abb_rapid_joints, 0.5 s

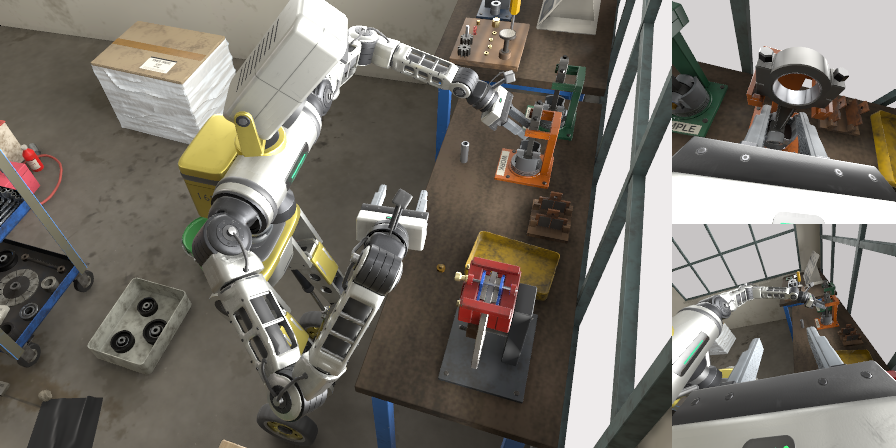R joints 54 38 -17 117 -60 77 -22, 354 -70 1223, -9 96 -25, 100 8 -2, 62. L joints 5 80 -19 93 68 -22 -167, 528 501 926, 82 -2 -57, -1 -100 1, 36. Torso joints 418. Base. Camera 550 -742 1989, -29 58 -76, 94 34 -10
T_ROB_R: MoveAbsJ [54.0,38.1,-16.9,116.9,-60.5,76.6,-22.2], vmax, fine, tool0;
T_ROB_R: g_MoveTo 62.4;
T_ROB_L: MoveAbsJ [5.5,79.6,-19.1,92.5,67.9,-22.0,-166.5], vmax, fine, tool0;
T_ROB_L: g_MoveTo 36.3;
Set_torso [417.7];
Set_base [0.0,0.0,0.0];

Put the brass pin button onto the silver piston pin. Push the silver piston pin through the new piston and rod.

T_ROB_R: MoveAbsJ [49.9,40.2,-28.9,127.3,-78.9,69.8,-9.0], vmax, fine, tool0;
T_ROB_R: g_MoveTo 44.7;
T_ROB_L: MoveAbsJ [12.8,97.3,-40.6,108.9,28.0,-22.0,-105.5], vmax, fine, tool0;
T_ROB_L: g_MoveTo 55.3;
Set_base [-0.4,0.0,0.0];
